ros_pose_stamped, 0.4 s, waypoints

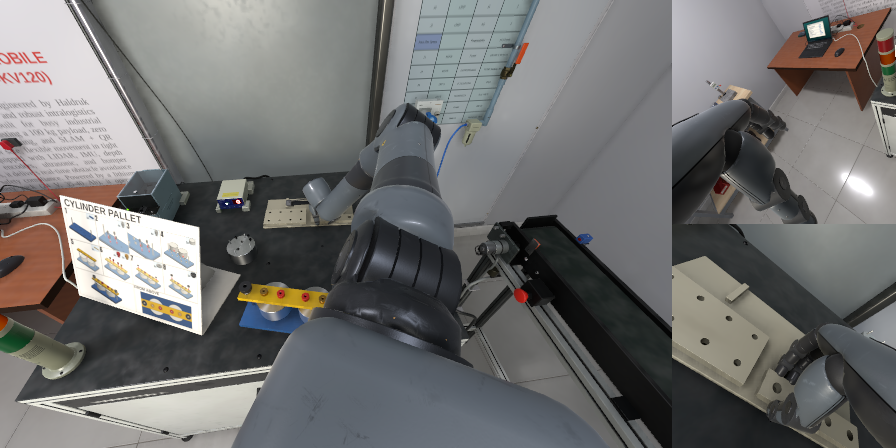R 392 -692 25, -2 1 -100, 38 -92 -1, 28, tips 15 22 123, 25 66 124, 6 67 124, -14 43 56. L 428 393 552, 0 0 -100, -100 0 0, 96, tips 17 13 122, 29 -106 123, 6 -107 125, -18 -107 121. Base. Head -69 45. Camera 78 -75 685, 25 -66 -71, -93 -36 0
right_pose: {position: {x: 0.3919, y: -0.6924, z: 0.0248}, orientation: {x: -0.981, y: -0.196, z: 0.006, w: 0.006}}
right_gripper: {position: 0.0282}
right_thumb: {thumb_x: 0.0155, thumb_y: 0.0215, thumb_z: 0.1231}
right_index: {index_x: 0.0252, index_y: 0.0658, index_z: 0.1240}
right_middle: {middle_x: 0.0056, middle_y: 0.0665, middle_z: 0.1239}
right_ring: {ring_x: -0.0136, ring_y: 0.0433, ring_z: 0.0561}
left_pose: {position: {x: 0.4281, y: 0.3927, z: 0.5522}, orientation: {x: 0.707, y: -0.707, z: 0.001, w: 0.000}}
left_gripper: {position: 0.0960}
left_thumb: {thumb_x: 0.0169, thumb_y: 0.0127, thumb_z: 0.1219}
left_index: {index_x: 0.0291, index_y: -0.1060, index_z: 0.1235}
left_middle: {middle_x: 0.0056, middle_y: -0.1069, middle_z: 0.1246}
left_ring: {ring_x: -0.0180, ring_y: -0.1070, ring_z: 0.1210}
base: {forward: 0.0000, left: 0.0000, turn_left: 0.000}
head: {pan: -1.204, tilt: 0.793}

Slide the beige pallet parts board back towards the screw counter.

right_pose: {position: {x: 0.4266, y: -0.7421, z: 0.0236}, orientation: {x: -0.980, y: -0.197, z: 0.006, w: 0.005}}
right_gripper: {position: 0.0133}
right_thumb: {thumb_x: 0.0198, thumb_y: 0.0489, thumb_z: 0.1151}
right_index: {index_x: 0.0244, index_y: 0.0540, index_z: 0.1202}
right_middle: {middle_x: 0.0056, middle_y: 0.0548, middle_z: 0.1191}
right_ring: {ring_x: -0.0134, ring_y: 0.0434, ring_z: 0.0561}
left_pose: {position: {x: 0.4289, y: 0.3917, z: 0.5522}, orientation: {x: 0.707, y: -0.707, z: 0.000, w: 0.000}}
head: {pan: -1.202, tilt: 0.794}
